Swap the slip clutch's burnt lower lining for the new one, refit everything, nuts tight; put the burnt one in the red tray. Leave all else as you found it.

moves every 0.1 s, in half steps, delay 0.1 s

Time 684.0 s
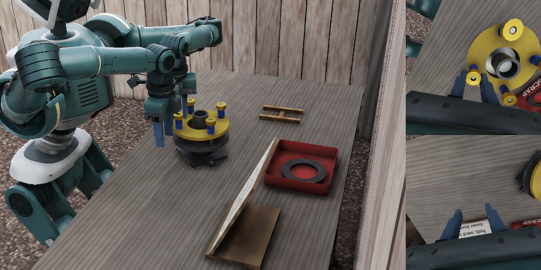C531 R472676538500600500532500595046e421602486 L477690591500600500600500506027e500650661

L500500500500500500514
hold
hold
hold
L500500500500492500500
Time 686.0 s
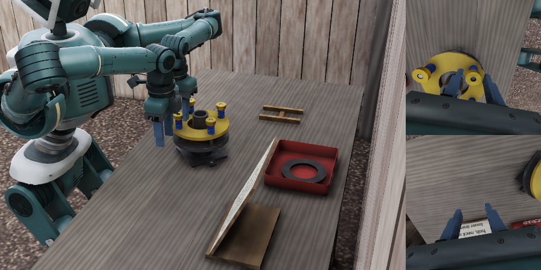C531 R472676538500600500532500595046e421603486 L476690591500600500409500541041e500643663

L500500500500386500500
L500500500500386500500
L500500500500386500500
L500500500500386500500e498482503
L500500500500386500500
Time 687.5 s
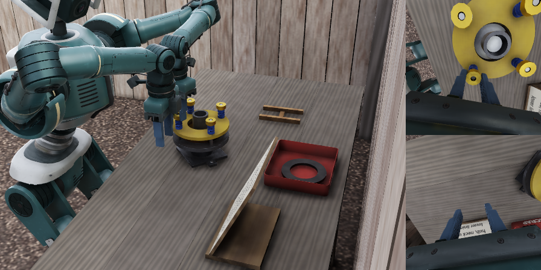C531 R472676538500600500532500595046e421602486 L476690591500600500575500434028e498634664

hold
L500500500500508500493
L500500500500548500504
L500500500500590500500
L500500500500610500500
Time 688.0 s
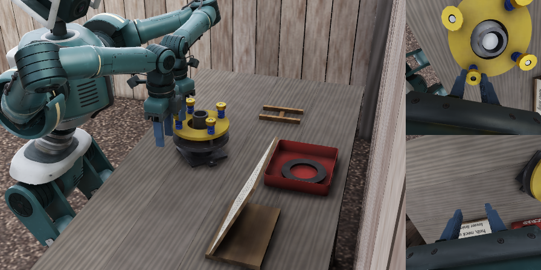C531 R472676538500600500532500595046e421602486 L476690591500600500557500418027e498634664

L500500500500614500500e503512499
L500500500500614500500
L500500500500614500500
L500500500500614500500
L500500500500614500500e501508498
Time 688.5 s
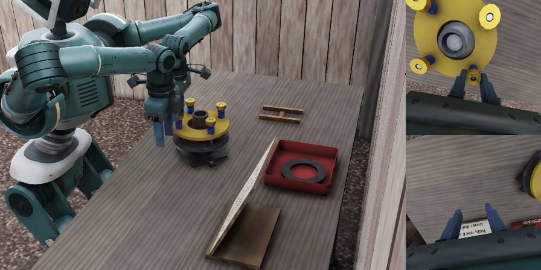C531 R472676538500600500532500595046e421602486 L476690591499600500458499409027e499638664

L500500500500616500500
L500500500498616499500
L500500500498614499500
L500500500500614500500
L500500500500614500500e501508498
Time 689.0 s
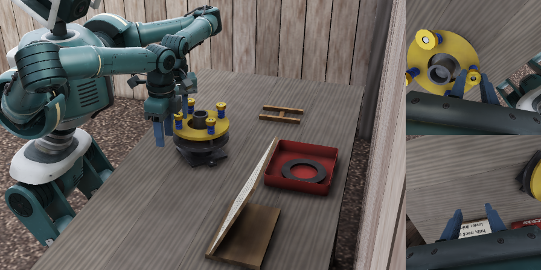C531 R472676538500600500532500595046e421602486 L477690591499600500400499493027e499642663

L500500500500614500500
L498500499500614500500
L498500499500614500500
L498500499500616500500
L498500499498614499500e500506500
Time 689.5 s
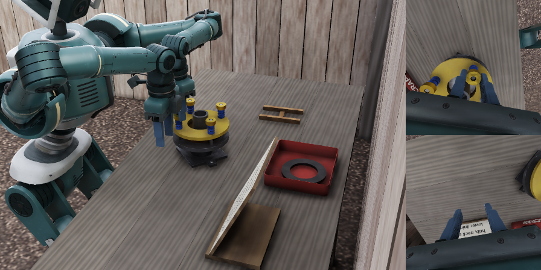C531 R472676538500600500532500595046e421602486 L477690591499600500445500583027e500645663

L498500499500614500500
L498500499500614500500
L498500499500614500500
L498500499500614500500
L498500499500616500500
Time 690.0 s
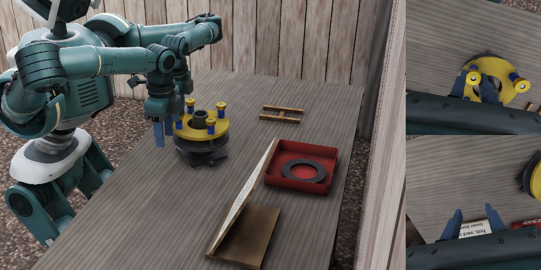C531 R472676538500600500532500595046e421602486 L477690591500600500545500589027e500648662

L500500500500614500500e500504500
L500500500500614500500
L500500500500608500500
L500500500500568500500
hold
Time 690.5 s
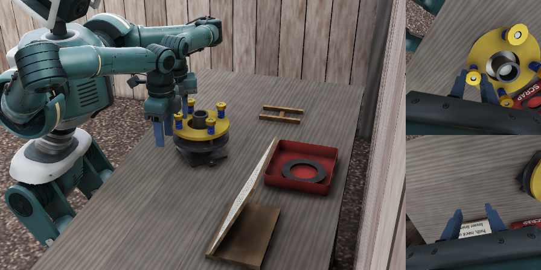C531 R472676538500600500532500595046e421602486 L477690591500600500599500510027e500650661

hold
hold
L500500500500500500514
hold
hold
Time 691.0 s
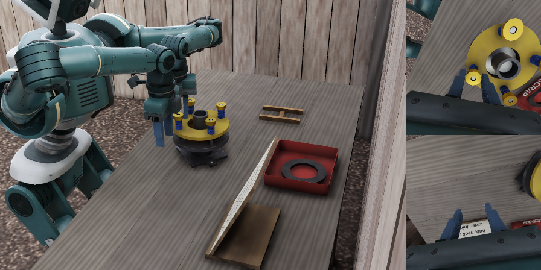C531 R472676538500600500532500595046e421602486 L477690591500600500600500506036e500650661

hold
L500500500500474500500
L500500500500430500500
L500500500500398500500
L500500500500386500500e499488504
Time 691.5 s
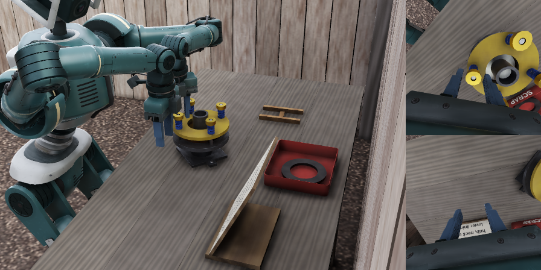C531 R472676538500600500532500595046e421602486 L477690591500600500592500538041e500650661

L500500500500386500500
L500500500500386500500
L500500500499386502500
L500500500499386502500e498488506
L500500500500386500500
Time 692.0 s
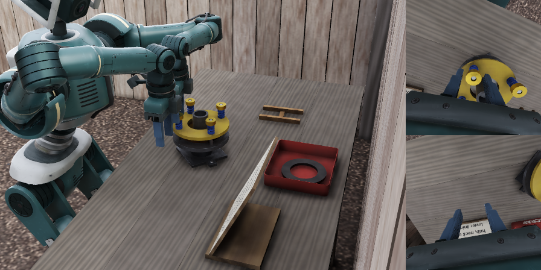C531 R472676538500600500532500595046e421602486 L477690591499600499512501599041e500648662

L500500500500386500500
L500500500500386500500
L500500500500386500500e498482503
L500500500500386500500
L500498500500384500500
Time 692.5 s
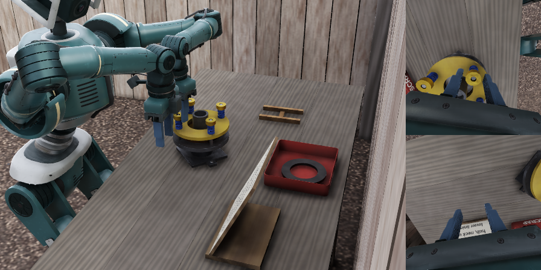C531 R472676538500600500532500595046e421602486 L477690591500600500420500560041e500644663

L500498500500386500500
L500500500500386500500
L500500500500386500500
L500500500500386500500
L500500500500386500500
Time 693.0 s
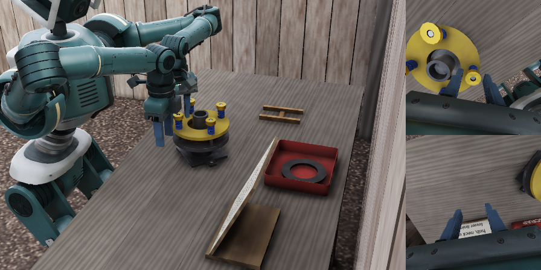C531 R472676538500600500532500595046e421602486 L476690591500600500409500459041e499641663

L500500500500384500500e498482503
L499500502500386500500
L500500500500386500500
L500500500500386500500
L500500500500386500500
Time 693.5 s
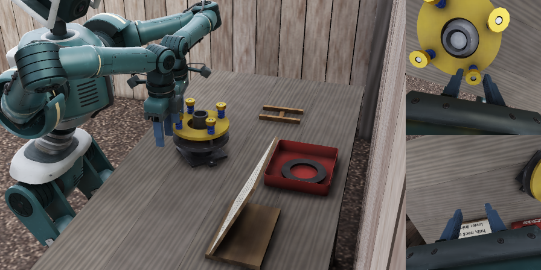C531 R472676538500600500532500595046e421602486 L477690591500600500501500400041e499637664

L500500500500386500500e496480502
L500500500499386502500
L500500500500410500481
L500500500500454500500
hold
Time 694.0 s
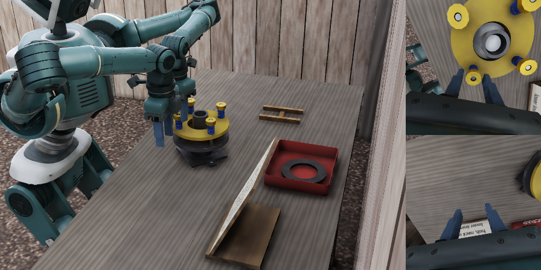C531 R472676538500600500532500595046e421602486 L476690591500600500574500433034e498634664

hold
hold
hold
L500500500500526500493
L500500500500570500504
L500500500500602500500
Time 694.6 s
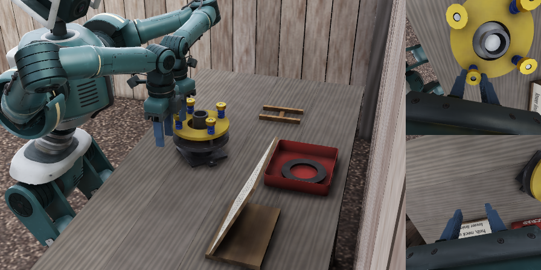C531 R472676538500600500532500595046e421602486 L476690591500600500565500424027e498634664

L500500500500614500500
L500500500500614500500e502508501
L500500500500614500500
L500500500500614500500
L500500500500616500500
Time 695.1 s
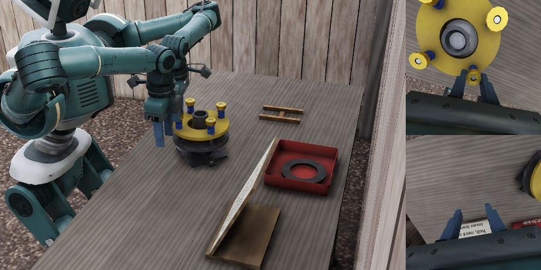C531 R472676538500600500532500595046e421602486 L476690591499600499468499405027e499638664

L500500500500614500500
L500500500500614500500
L500500500500616500500e501508498
L500500500500614500500
L500500500498614499500
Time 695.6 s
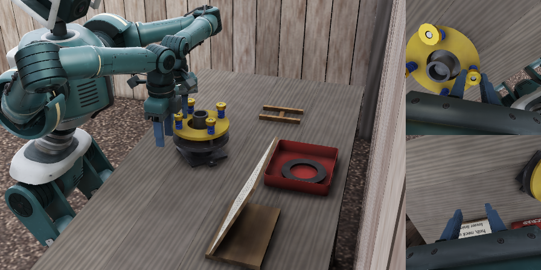C531 R472676538500600500532500595046e421603486 L476690591499600500402499482027e499642663

L500500500498614499500
L500500500500616500500
L498500499500614500500e501504498
L498500499498614499500
L498500499498614499500
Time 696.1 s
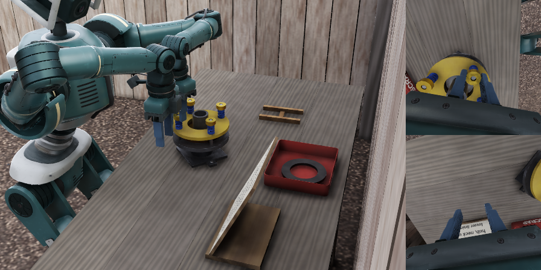C531 R472676538500600500532500595046e420603486 L477690591499600500436500577027e500645663

L498500499500614500500
L498500499498614499500
L498500499498616499500
L498500499500616500500e501506498
L498500499500614500500
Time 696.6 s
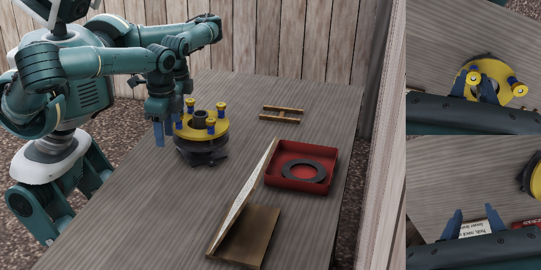C531 R472676538500600500532500595046e420603486 L477690591500600500536500593027e500648662

L500500500500614500500
L500500500500614500500
L500500500500616500500
L500500500500590500500
L500500500500544500500
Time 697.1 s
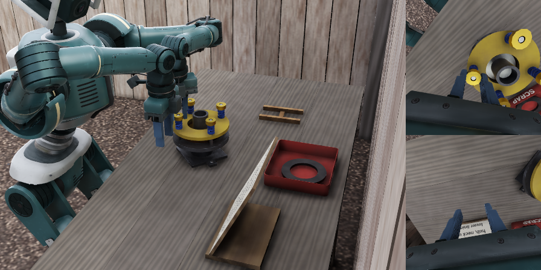C531 R472676538500600500532500595046e421602486 L477690591500600500599500511027e500651661

L500500500500512500500
hold
hold
L500500500500500500514
hold
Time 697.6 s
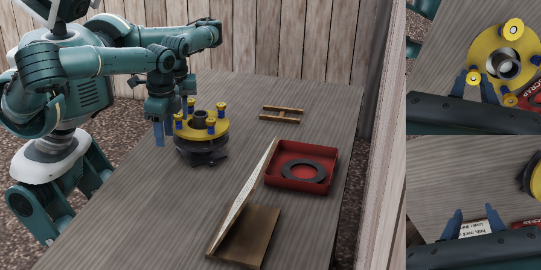C531 R472676538500600500532500595046e421602486 L477690591500600500600500506028e500651661

hold
hold
L500500500500474500500e501490506
L500500500500428500500
L500500500500396500500
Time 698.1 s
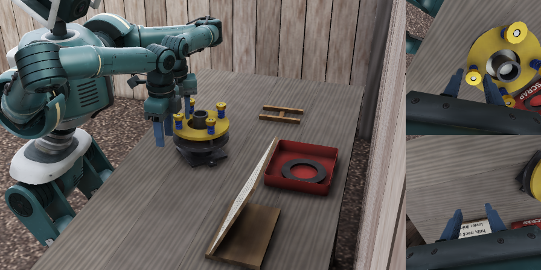C531 R472676538500600500532500595046e421602486 L477690591500600500598500520041e500650662

L500500500500386500500
L500500500500384500500
L500500500500384500500
L500500500499384502500e498486503
L500500500499384502500
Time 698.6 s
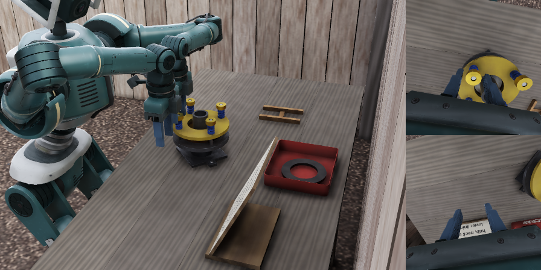C531 R472676538500600500532500595046e421602486 L477690591500600500531500595041e500648662

L500500500500384500500
L500500500500386500500
L500500500500386500500
L499500502500384500500e498484503
L500500500500384500500
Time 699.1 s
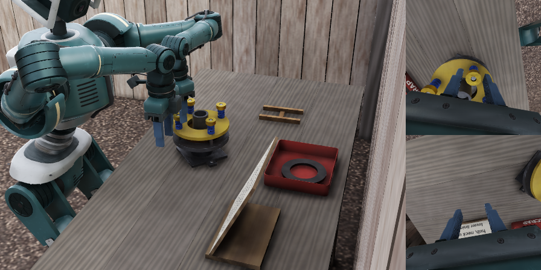C531 R472676538500600500532500595046e421602486 L476691591499600500432500573041e500646663

L500498500500384500500
L500500500500384500500
L500500500500384500500
L500500500500384500500
L500500500500384500500e498482503
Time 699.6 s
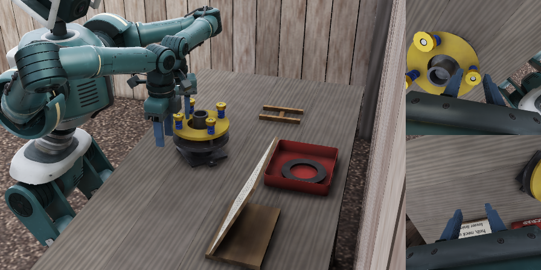C531 R472676538500600500532500595046e421602486 L476690591500600500406500465041e499642663

L500500500500382500500
L500500500500384500500
L500500500500384500500
L500500500500384500500
L500500500500410500460
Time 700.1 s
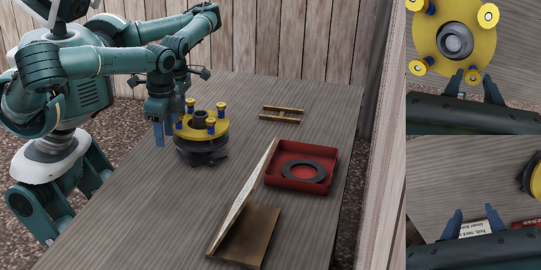C531 R472676538500600500532500595046e421602486 L476690591500600500476500403041e499639663

L500500500500456500500
L500500500500488500500
hold
hold
hold
L500500500500526500500
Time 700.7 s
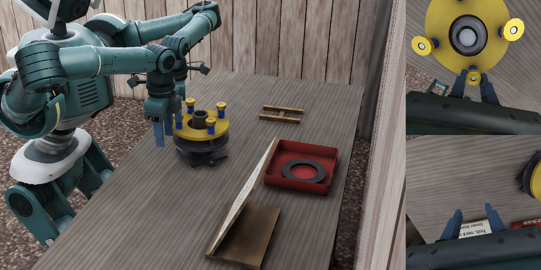C531 R472676538500600500532500595046e421602486 L476690591500600500506500400027e499638664

L500500500500570500500e500502500
L500500500500602500500
L500500500500612500500
L500500500500614500500
L500500500500614500500
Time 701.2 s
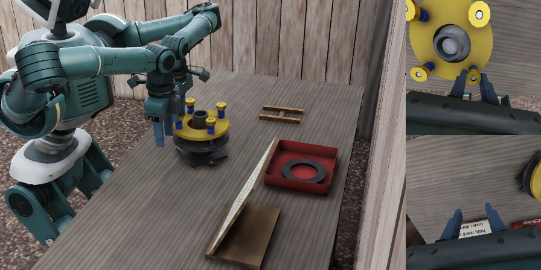C531 R472676538500600500532500595046e421602486 L476691591500600500444500417027e499640664

L500500500500614500500
L500500500500612500500e501508498
L500500500500612500500
L500500500500614500500
L500500500500614500500
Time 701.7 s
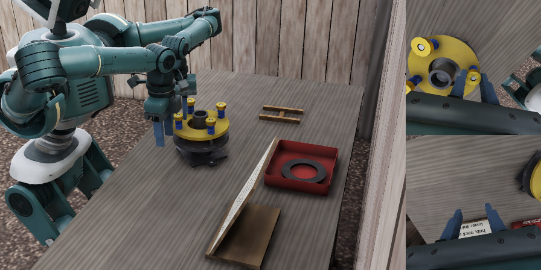C531 R472676538500600500532500595046e421602486 L477691591500600500400500506027e500643663

L500500500500614500500
L498500499500614500500e501504498
L498500499500614500500
L498500499500604500500
L500500500500586500500
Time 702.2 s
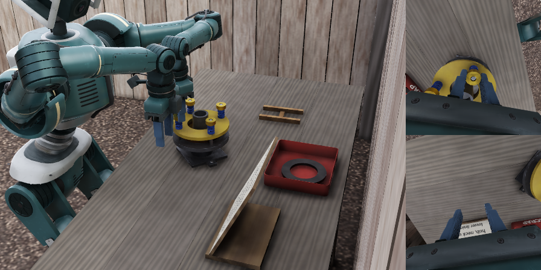C531 R472676538500600500532500595046e421602486 L477691591499600500456500590027e500645663

L500500500500574500500
L498500499500568500500
L498500499500554500500
hold
hold
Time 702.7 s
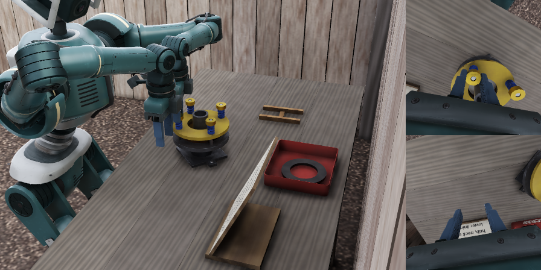C531 R472676538500600500532500595046e421602486 L477691591499600500519500598027e500648662

L500500500500506500500
hold
hold
L500500500500504500519
hold
hold
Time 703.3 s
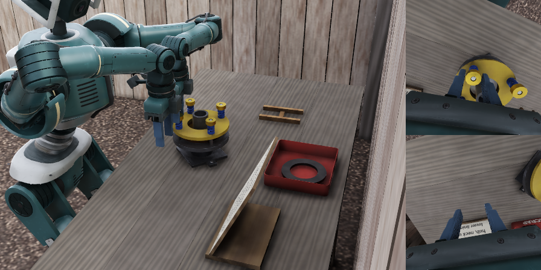C531 R472676538500600500532500595046e421602486 L477691591499600500523500597041e500648662

hold
L500484500
L500458500
L513440513e495464518
L535438538e483450548
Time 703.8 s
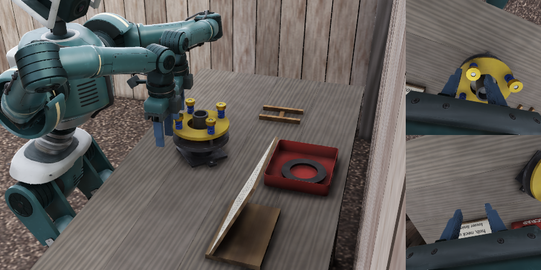C531 R472676538500600500532500595046e421602486 L477685592499600500524500597046e500646662

L557452559e474464576
L567474573e468490584
L572492576
L574498577
L574500580
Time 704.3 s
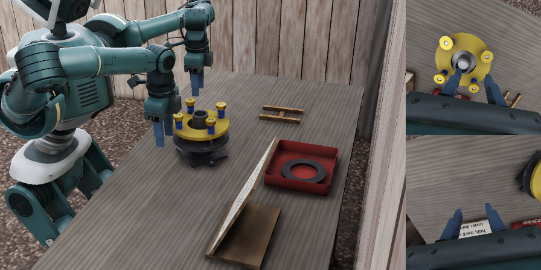C531 R472676538500600500532500595046e420603486 L493676609499600500524501597046e493640680

L574500580
L574502577
L575502578
L575500578
L574500580
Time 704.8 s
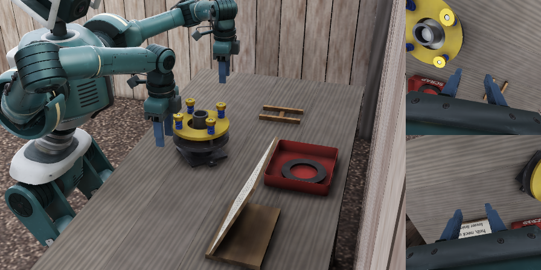C531 R472676538500600500532500595046e420603486 L516677632499600500524501597046e483645696

L574500577e481500521
L574500577e485494516
L565500569e493496507
L552500556
L533500534
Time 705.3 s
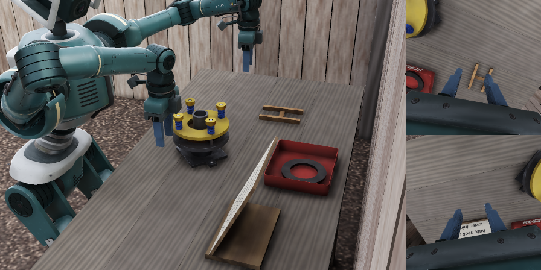C531 R472676538500600500532500595046e421602486 L532677650499600500524501597046e480645699

L516500513
hold
hold
hold
hold
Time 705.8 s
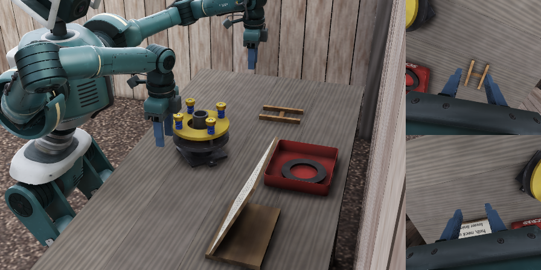C531 R472676538500600500532500595046e421602486 L535677653500600500524500597046e480645699

hold
hold
hold
hold
hold
